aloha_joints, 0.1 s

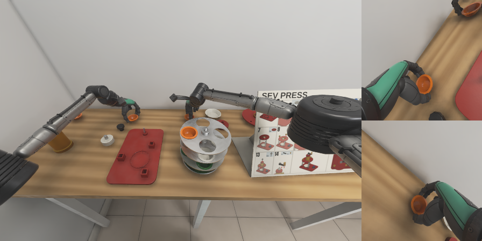R joints 95 19 -99 66 61 -54 55, 681 -49 25, 1 0 -100, 100 8 1, 54, tips 15 11 124, 24 81 125, 6 81 125, -10 40 64, -21 39 58. L joints 67 39 -47 66 67 -62 -13, 676 267 25, 1 0 -100, -89 45 -1, 54, tips 15 -11 125, 24 -81 125, 7 -80 125, -10 -40 65, -21 -39 58. Torso joints 235. Base. Head 0 32. Camera 149 0 437, 77 0 -64, 0 -100 0
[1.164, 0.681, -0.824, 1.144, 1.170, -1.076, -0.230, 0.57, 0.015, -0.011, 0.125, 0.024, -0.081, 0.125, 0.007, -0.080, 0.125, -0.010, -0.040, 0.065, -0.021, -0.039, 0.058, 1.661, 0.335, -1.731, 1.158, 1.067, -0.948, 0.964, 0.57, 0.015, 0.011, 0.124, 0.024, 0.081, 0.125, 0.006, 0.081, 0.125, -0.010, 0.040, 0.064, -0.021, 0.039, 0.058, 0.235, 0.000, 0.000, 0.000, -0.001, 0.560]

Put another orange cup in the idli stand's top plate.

[1.172, 0.685, -0.823, 1.155, 1.167, -1.088, -0.216, 0.41, 0.016, -0.015, 0.125, 0.024, -0.080, 0.125, 0.007, -0.080, 0.125, -0.010, -0.040, 0.063, -0.021, -0.039, 0.057, 1.670, 0.339, -1.726, 1.165, 1.072, -0.958, 0.960, 0.41, 0.015, 0.014, 0.124, 0.024, 0.080, 0.125, 0.006, 0.080, 0.125, -0.010, 0.040, 0.063, -0.021, 0.039, 0.057, 0.235, 0.000, 0.000, 0.000, -0.001, 0.560]
